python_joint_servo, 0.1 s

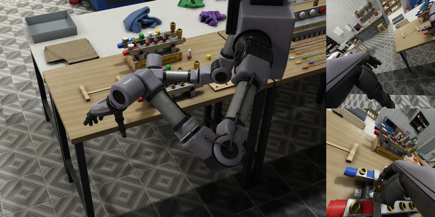R joints 8 0 81 -37 -85 85, 449 -372 92, -1 1 -100, 11 -99 -1, 29, tips 16 25 124, 22 69 125, 5 69 125, -12 43 56, -28 40 51. L joints 23 63 119 80 -86 -3, 480 400 458, 0 0 -100, -82 57 0, 96, tips 15 12 123, 26 -105 124, 5 -106 125, -16 -106 122, -40 -102 103. Torso joints 704. Base. Camera 202 1417 1335, 8 -79 -61, -99 -10 -1
right.servo_j([0.132, -0.005, 1.414, -0.641, -1.490, 1.488])
right.gripper.move(0.029)
right.move_thumb(0.016, 0.025, 0.124)
right.move_index(0.022, 0.069, 0.125)
right.move_middle(0.005, 0.069, 0.125)
right.move_ring(-0.012, 0.043, 0.056)
right.move_little(-0.028, 0.040, 0.051)
left.servo_j([0.401, 1.094, 2.074, 1.400, -1.504, -0.059])
left.gripper.move(0.096)
left.move_thumb(0.015, 0.012, 0.123)
left.move_index(0.026, -0.105, 0.124)
left.move_middle(0.005, -0.106, 0.125)
left.move_ring(-0.016, -0.106, 0.122)
left.move_little(-0.040, -0.102, 0.103)
torso.move(0.704)
base.move(0.000, 0.000, 0.000)

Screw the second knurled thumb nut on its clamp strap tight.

right.servo_j([-0.005, 0.054, 1.590, -0.491, -1.230, 1.052])
right.gripper.move(0.038)
right.move_thumb(0.015, 0.020, 0.124)
right.move_index(0.023, 0.074, 0.125)
right.move_middle(0.005, 0.072, 0.125)
right.move_ring(-0.012, 0.042, 0.061)
right.move_little(-0.027, 0.037, 0.056)
left.servo_j([0.402, 1.092, 2.075, 1.398, -1.505, -0.059])
